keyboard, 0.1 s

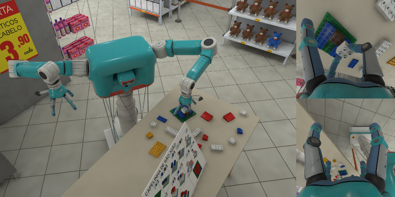R -460 811 801, 0 100 0, 40 0 92, 126, tips 0 -73 123, 72 0 123, 0 72 123, -72 0 123. L 200 1052 969, 1 100 -1, 55 -1 -84, 25, tips 0 18 122, 86 0 116, 0 -20 123, -86 0 117. Base. Camera 1137, -2 70 71, 100 3 0

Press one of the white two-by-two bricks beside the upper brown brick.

L> a1 f3 x15 index -2 0 1 ring 2 0 1
